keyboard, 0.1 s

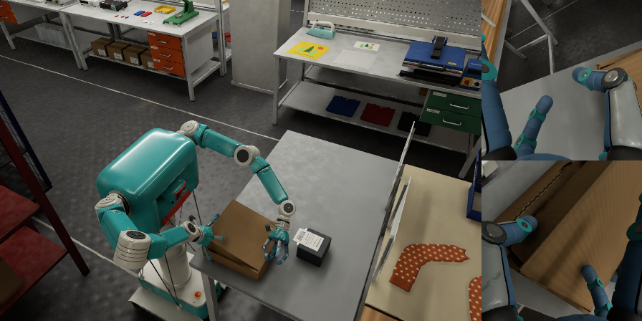R -141 1223 896, 46 76 46, 87 -29 -39, 70, tips 0 -41 123, 94 0 111, 0 42 123, -96 0 109. L 97 1213 774, -31 46 -83, -95 -23 23, 34, tips 0 24 123, 93 0 111, 0 -24 123, -95 0 110. Base. Camera 2131, -2 66 75, 100 3 0

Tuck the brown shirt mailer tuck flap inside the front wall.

R> a1 f3 x15 L> x1
